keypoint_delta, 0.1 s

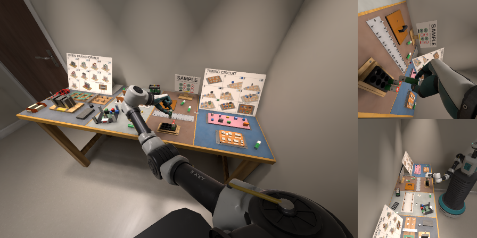R -33 429 536, 68 73 -13, 26 -7 96, 5, tips 17 33 124, 15 61 126, 7 45 64, -11 43 57, -21 42 52. Base. Head -30 38. Camera 566, 3 67 74, 100 -4 0

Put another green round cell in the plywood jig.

R482526503519482501514485492t500507498i501491497m500500500r500500500l500499500 B500500500 E500500
